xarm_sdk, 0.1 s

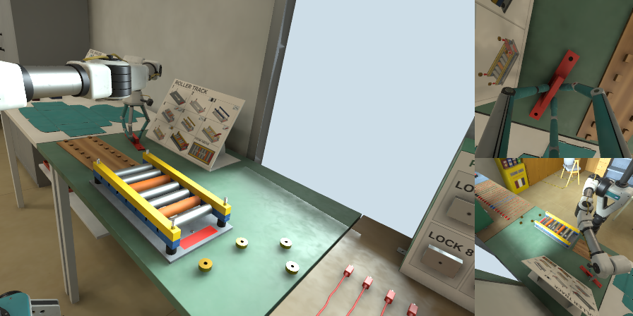R 572 276 24, 0 0 -100, -100 2 0, 25, tips 0 -18 200, 17 10 199, -17 10 199. Base. Camera 195 -814 453, 62 68 -38, 77 -61 16
arm.set_servo_cartesian([571.8, 276.1, 23.8, -180.0, 0.0, -91.3])
arm.set_gripper_position(123)
arm.move_thumb(0.0, -18.2, 199.5)
arm.move_index(16.8, 10.1, 199.3)
arm.move_middle(-16.7, 9.9, 199.3)
base.move(0.0, 0.0, 0.0)

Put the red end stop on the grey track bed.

arm.set_servo_cartesian([571.8, 276.2, 23.8, -180.0, 0.0, -91.3])
arm.set_gripper_position(83)
arm.move_thumb(0.0, -13.2, 199.5)
arm.move_index(12.8, 7.1, 199.3)
arm.move_middle(-12.7, 6.9, 199.3)
